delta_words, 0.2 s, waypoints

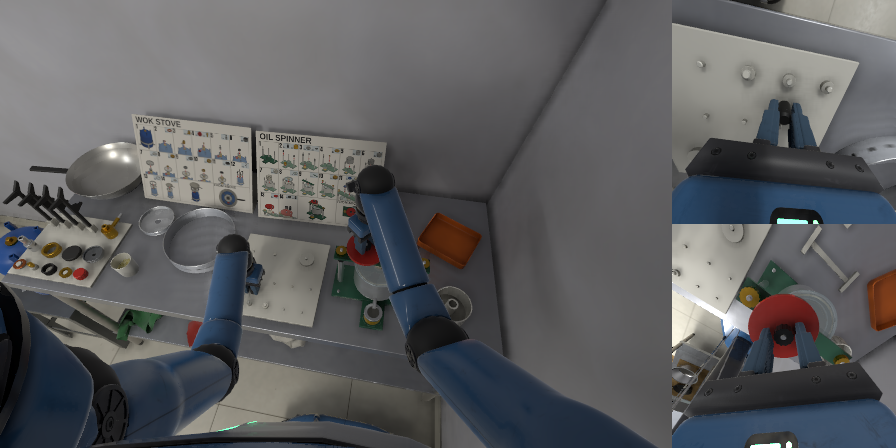R 78 712 451, 0 100 0, 79 0 62, 33. L -252 917 423, 0 100 -1, -98 0 18, 18. Base. Camera 951, 0 81 58, 100 0 0

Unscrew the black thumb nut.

R right 0 tipaway 0 close 33 L cw 1 close 18 B500500500
